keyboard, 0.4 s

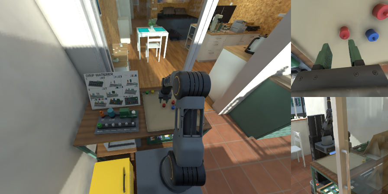R 148 608 525, -1 100 0, 100 1 -2, 40. Base. Head -7 47. Camera 693, 0 73 68, 100 0 0

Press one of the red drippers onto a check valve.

> d12 f8 w5
